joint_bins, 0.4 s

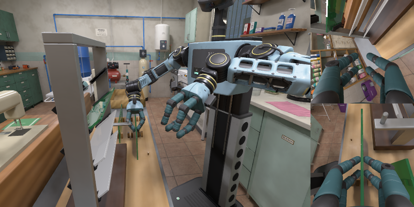R joints 33 53 -53 115 71 -55 68, 447 -87 80, 22 60 -77, 93 -36 -1, 3, tips 19 -10 131, 19 10 132, -19 10 131, -19 -9 132. L joints 52 76 -54 141 -147 79 -95, 491 275 251, 78 14 -61, -55 -29 -78, 17, tips 19 17 131, 19 -16 131, -19 -16 131, -19 16 131. Torso joints 711. Base. Camera 711 578 431, -46 -83 -31, -87 49 0

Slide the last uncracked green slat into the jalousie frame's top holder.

143 132 139 148 133 109 147 0 128 150 111 128 99 97 128 99 97 128 156 97 128 128 128 128 128 128 128 38 128 128 128 128 128 128 128 128 128 128 128 128 128 128 128 128
